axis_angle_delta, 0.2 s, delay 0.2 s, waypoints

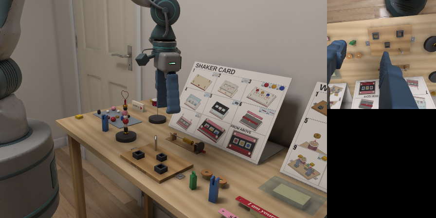R 472 -197 1011, 0 0 -100, 5 100 0, 69. Base. Camera 177 -872 1245, 38 87 -32, 92 -40 2

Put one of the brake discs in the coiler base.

position: 3.7 -3.7 -6.2; rotation: 0.08 -0.03 -1.00 15.6; gripper: 5.0
base: 0.1 0.0 0.0
